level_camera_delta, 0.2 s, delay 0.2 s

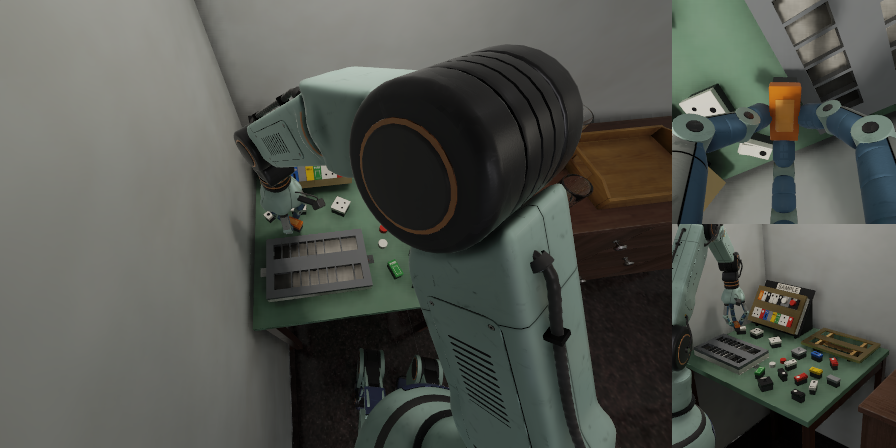R -117 564 337, 1 100 0, -78 1 -62, 20, tips 0 -18 146, 16 10 146, -14 8 145. Base. Camera 666, 0 87 50, 100 0 0

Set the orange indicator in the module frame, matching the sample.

R472502466498592498485t500513494i486488491m512494494 B500500500
